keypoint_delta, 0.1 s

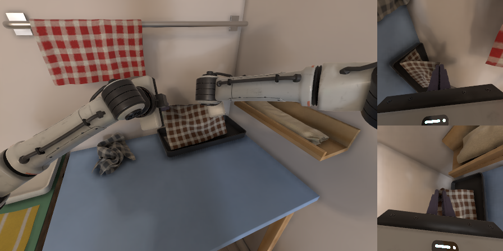R 110 253 600, 24 44 86, 20 85 -49, 11. L -81 246 516, 15 47 87, -20 -85 49, 2. Base. Head 0 32. Camera 427, 0 53 85, 100 0 0

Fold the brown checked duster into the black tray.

R497504509501507496499497501 L495504508503506498501498502 B500500500 E500500
